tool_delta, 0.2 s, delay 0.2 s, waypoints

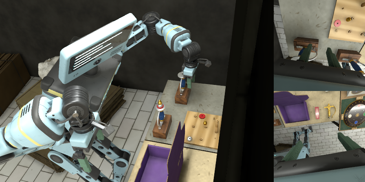R -226 698 541, 0 100 0, -23 0 -97, 110. L 157 1013 1188, -1 100 1, -43 1 -90, 46. Base. Camera 1187, -9 65 75, 99 13 0

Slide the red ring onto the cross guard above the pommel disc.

R499500500500500500500 L558551549500501500500 B500500500
